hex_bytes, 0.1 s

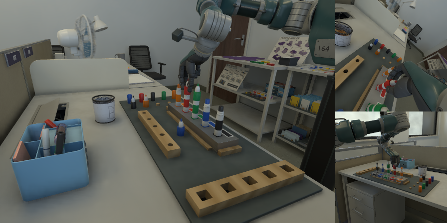R 73 170 677, 0 100 0, -37 0 93, 15, tips 13 33 126, 22 63 124, 3 64 124, -10 40 66, -21 39 59. Base. Camera 304, 1 36 93, 100 -3 0

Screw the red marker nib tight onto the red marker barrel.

8028098007FD7FDA9DFEA800800800800800800800800800800800800800800800800800800
